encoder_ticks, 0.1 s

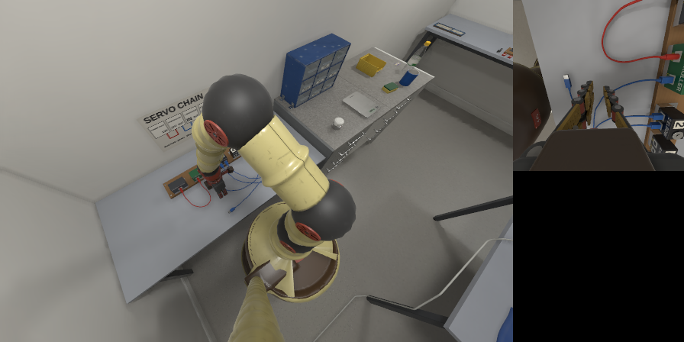R joints -19 1 45 112 0 22 -74, 402 130 889, 1 0 -100, 100 6 1, 21. Torso joints 255. Base. Camera 30 158 1728, 40 -26 -88, -55 -84 0
1828,2059,2561,3320,2043,2293,1208,21,255,0,0,2048

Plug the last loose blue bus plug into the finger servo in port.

1824,2052,2569,3333,2042,2280,1207,32,255,0,0,2048
